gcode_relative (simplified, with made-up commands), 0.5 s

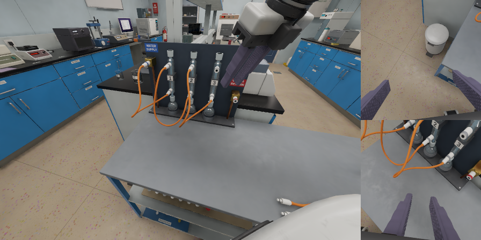R 414 -298 362, 42 0 -91, 0 -100 0, 36. L 416 300 362, 42 0 -91, 0 -100 0, 128. Base. Head -22 39. Camera 149 -32 499, 72 -29 -64, -37 -93 0

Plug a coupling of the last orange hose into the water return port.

T1 G91 G1 X-0.7 Y-0.7 Z0.0
T2 G91 G1 X1.1 Y-1.1 Z-0.1
M100 (base) 0.0 0.0 -9.9
